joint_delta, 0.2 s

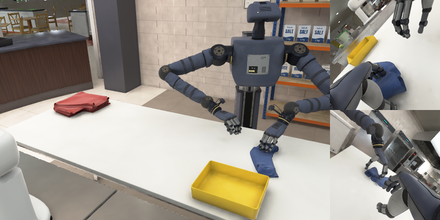R joints 41 73 -83 128 -18 -13 76, 410 -146 57, 31 35 -88, 59 65 47, 38, tips 15 20 124, 21 73 126, 4 73 125, -13 74 122, -28 76 109. L joints 49 35 -73 106 42 -50 20, 491 14 18, 7 -8 -99, -62 78 -10, 80, tips 15 2 124, 21 -93 125, 4 -93 125, -13 -92 121, -28 -92 108. Torso joints 691. Base. Camera 1762 -345 783, -91 -12 -41, -11 99 -4

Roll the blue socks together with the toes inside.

R500500500500500500500499t500500500i500500500m500500500l500500500 L502502499503504492500503t500504499i500501501m500501501r500500500l500498500 B500500500
